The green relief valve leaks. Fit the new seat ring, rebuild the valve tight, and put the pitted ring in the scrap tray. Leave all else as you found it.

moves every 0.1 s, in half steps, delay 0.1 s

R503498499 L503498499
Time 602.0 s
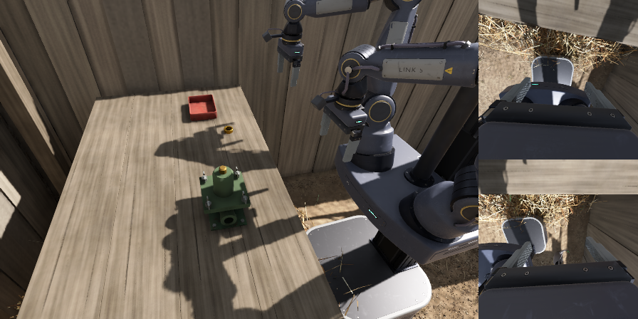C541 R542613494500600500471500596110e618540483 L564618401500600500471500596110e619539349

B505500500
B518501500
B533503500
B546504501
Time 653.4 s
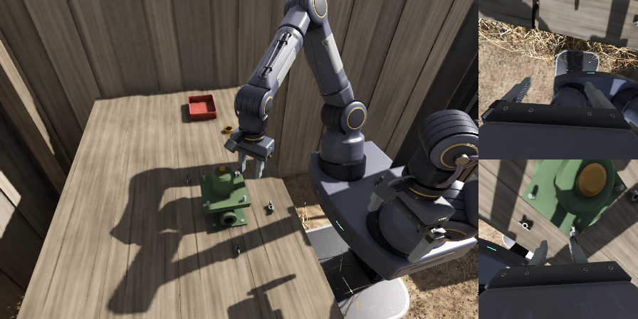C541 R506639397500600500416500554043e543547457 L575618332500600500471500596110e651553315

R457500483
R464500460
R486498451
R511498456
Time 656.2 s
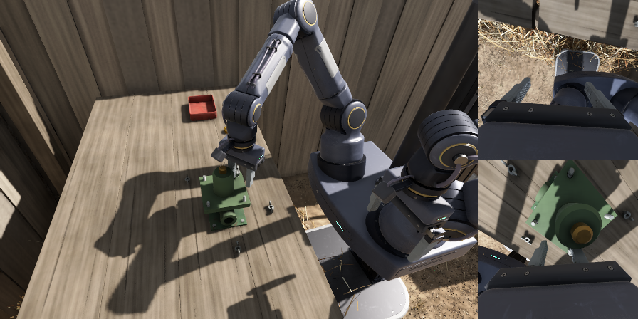C541 R501639387500600500416500554044e536550450 L575618332500600500471500596110e651553315

R535498542
R513498551
R490498547
R471500528
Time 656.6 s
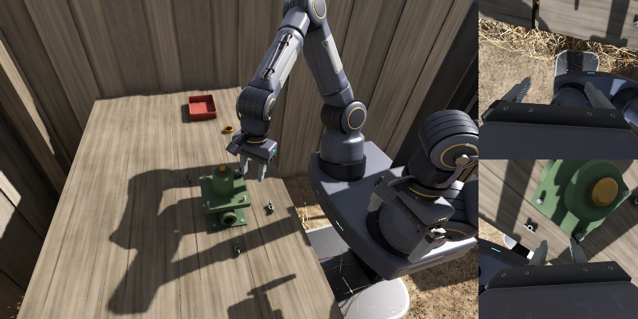C541 R508639394500600500416500554044e542547456 L575618332500600500471500596110e651553315

R459500511
R462500508
R474498507
R484498496
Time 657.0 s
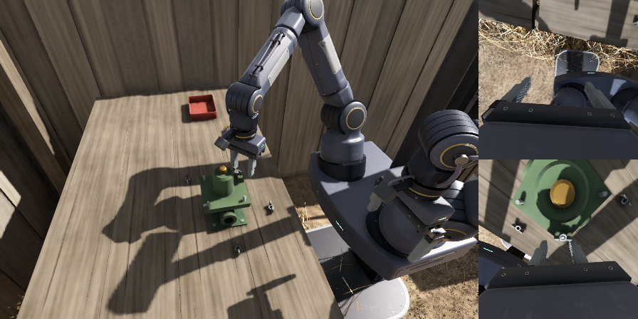C541 R500639398500600500416500554044e540548457 L575618332500600500471500596110e651553315

R487500485
R494498486
hold
hold
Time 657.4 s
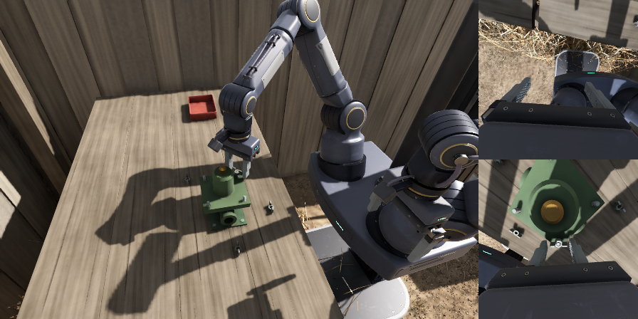C541 R498639396500600500416500554044e538549455 L575618332500600500471500596110e651553315

R502500501499500502474
hold
R502498501500500500500
hold
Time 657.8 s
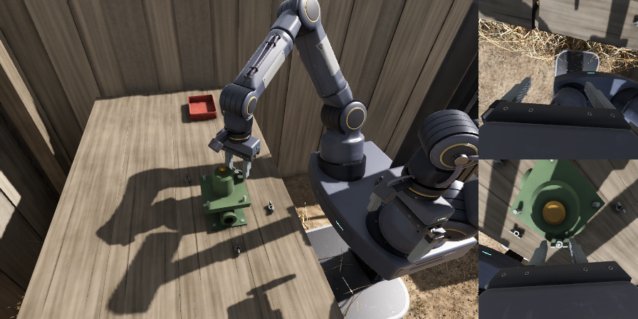C541 R498639396500600500416500554044e538549455 L575618332500600500471500596110e651553315

hold
hold
hold
hold
R502486501
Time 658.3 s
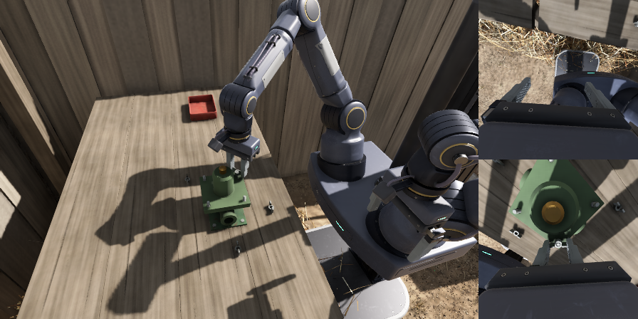C541 R497639396500600500416500554033e538549455 L575618332500600500471500596110e651553315

R505472503500502500500
R521468517500516500500
R539478533500534500500
R551514546500550500500
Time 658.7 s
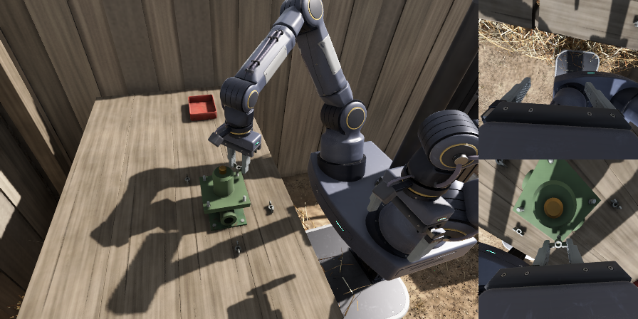C541 R499634397500600500419500558033e542547457 L575618332500600500471500596110e651553315

R556554550500560500500
R546570543500564500500
R535570533498564499500
R523562521498554499500
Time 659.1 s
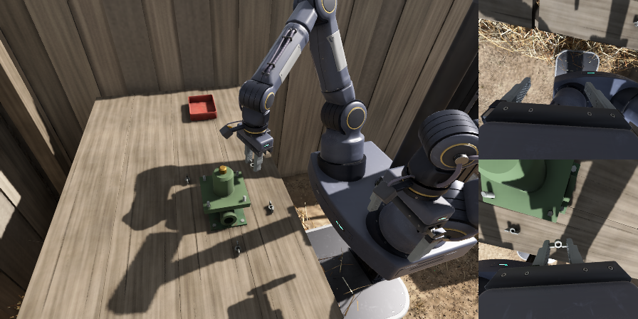C541 R510643407500600500451500587033e549544461 L575618332500600500471500596110e651553315

R514554512500542500500
R506542505500524500500
R504528502
R502514501
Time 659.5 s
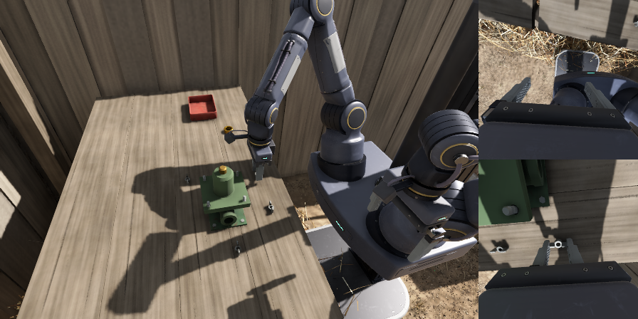C541 R513656410500600500480500598033e546545459 L575618332500600500471500596110e651553315

hold
hold
R500500500500500500511
hold
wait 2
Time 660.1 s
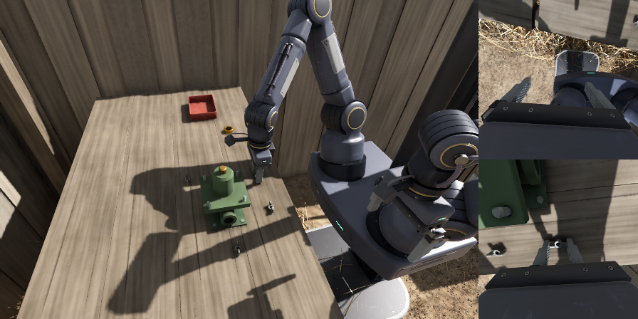C541 R513657410500600500480500598033e545546458 L575618332500600500471500596110e651553315

hold
hold
R502488501
R502470501
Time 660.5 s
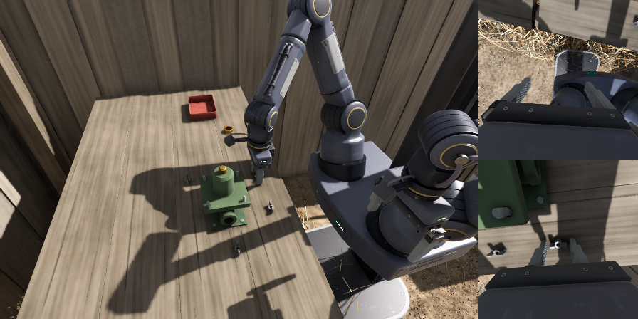C541 R513657410500600500480500598044e545546458 L575618332500600500471500596110e651553315

R497442496500500500530
R491406491
R478386476
R461382456
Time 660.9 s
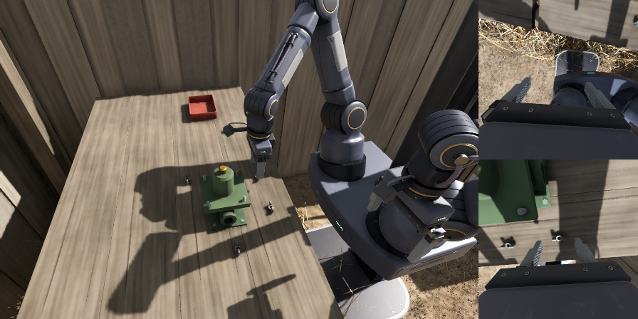C541 R512645409500600500480500598072e552543461 L575618332500600500471500596110e651553315

R444396437
R432412421
R422440410e426528434
R418476408e418538423
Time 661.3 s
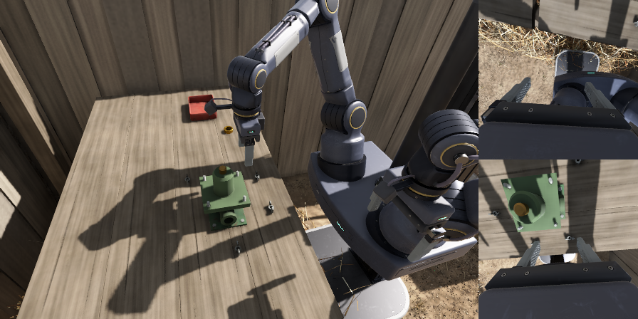C541 R501622396500600500480500598074e548544455 L575618332500600500471500596110e651553315

R436516430e435536434
R471552468e463524466
R495564493e480514490
R502558501
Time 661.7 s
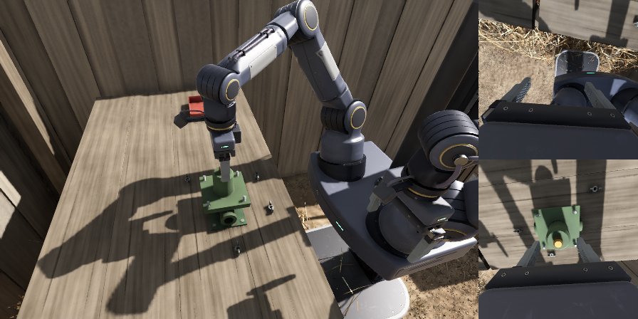C541 R488624381501600500480500598074e534551443 L575618332500600500471500596110e651553315

R502544501
R499534502
R501522503499500502466
hold
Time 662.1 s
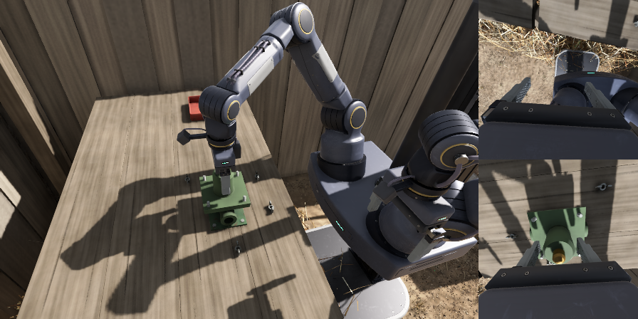C541 R488634381500600500480500598074e532553442 L575618332500600500471500596110e651553315

R502498501500500500500
hold
hold
hold
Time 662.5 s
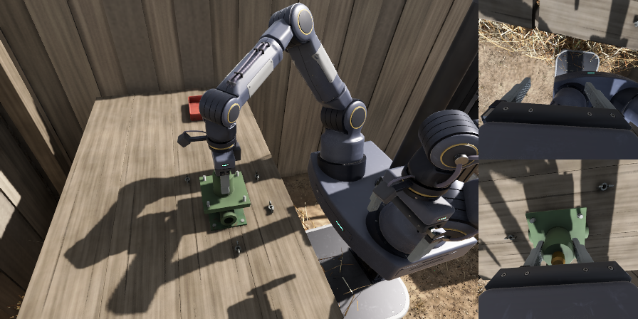C541 R488635382500600500480500598056e532553442 L575618332500600500471500596110e651553315

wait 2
R502478501
R502452501
R502418501
R500400509
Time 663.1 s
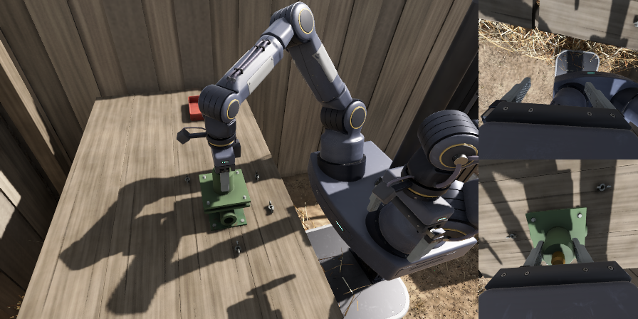C541 R488631381500600500480500598056e533552442 L575618332500600500471500596110e651553315

R497414547
R493446590
R490496618
R489536626
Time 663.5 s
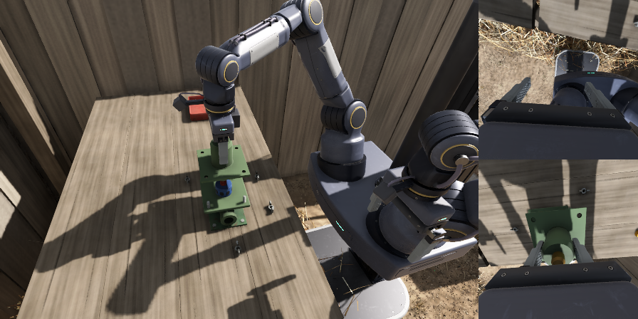C541 R487614391500600500480500598056e539548449 L575618332500600500471500596110e651553315

R489566620
R491580607
R495590587
R497590564
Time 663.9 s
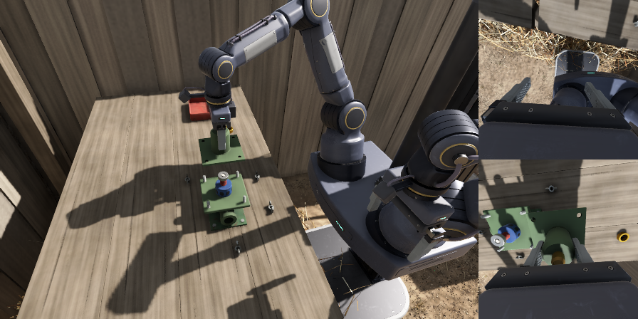C541 R484628417500600499480501598056e545546461 L575618332500600500471500596110e651553315

R499580538
R501568521
R503548508
R503528504e483512503
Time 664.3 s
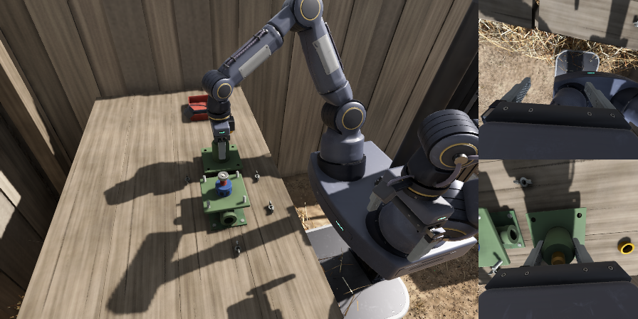C541 R484646426500600500480500598056e541549463 L575618332500600500471500596110e651553315

R502510501
hold
hold
R501500498500500500518
hold
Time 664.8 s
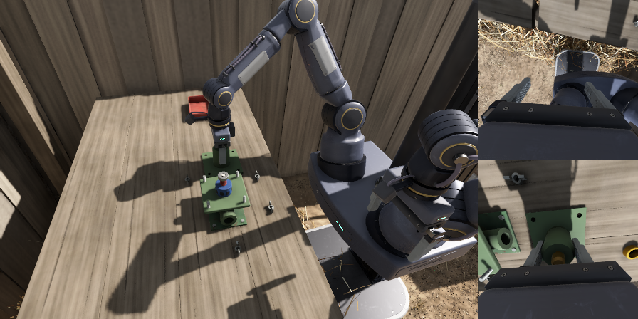C541 R484651427500600500480500598056e539551464 L575618332500600500471500596110e651553315

hold
hold
hold
hold
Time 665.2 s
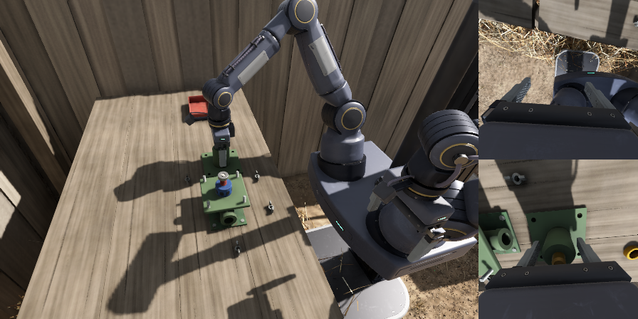C541 R484651426500600500480500598074e539551464 L575618332500600500471500596110e651553315

R504486502
R502468501
R502442501
R502418501
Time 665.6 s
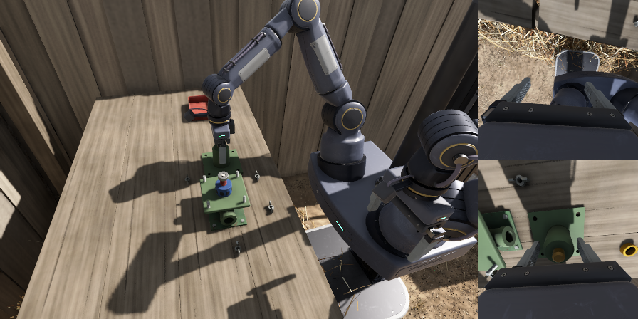C541 R484646427500600500480500598074e540550464 L575618332500600500471500596110e651553315

R504410475500500500466
R508418430
R511438394
R514458377
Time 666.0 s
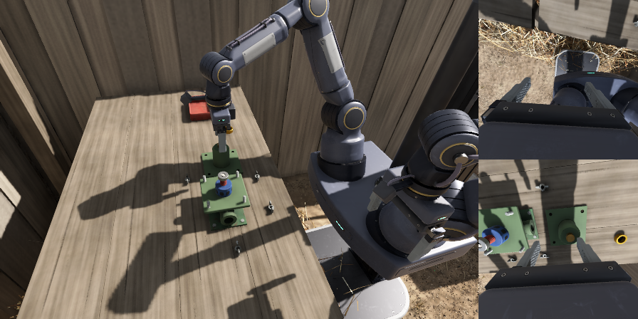C541 R485628416500600500480500598074e545547463 L575618332500600500471500596110e651553315

R515472376
R513484384
R511498402
R510514422
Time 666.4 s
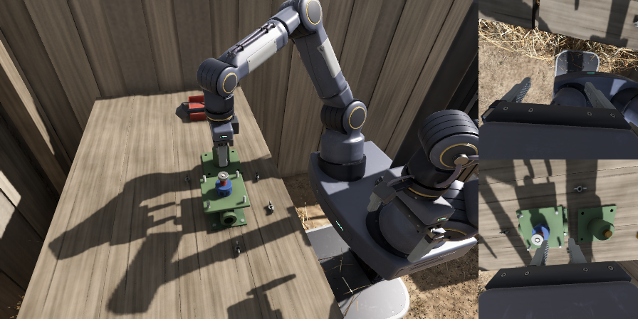C541 R487623390500600500480500598040e538549450 L575618332500600500471500596110e651553315

R506524452
R504528479
R502520496499500502472
R501508503
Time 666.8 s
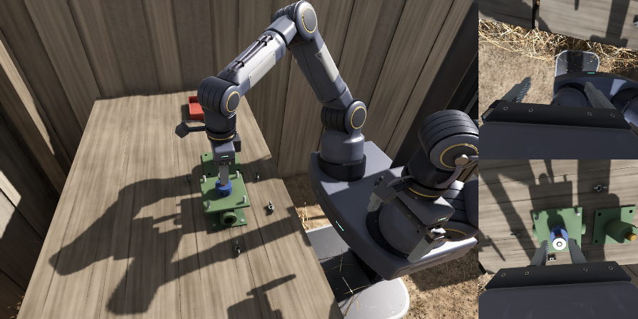C541 R488628381500600500480500598040e534551442 L575618332500600500471500596110e651553315

hold
hold
hold
hold
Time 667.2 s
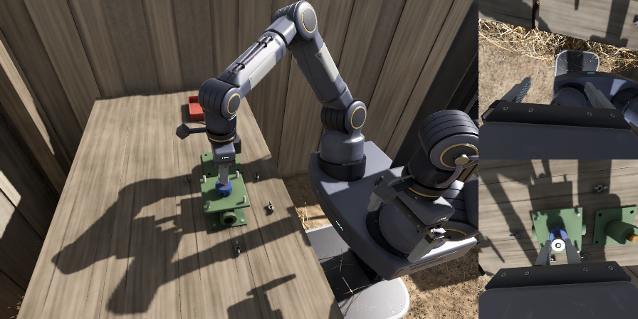C541 R488629381500600500480500598027e534551442 L575618332500600500471500596110e651553315

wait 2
R501484503
R505472507
R521472530
R538484559
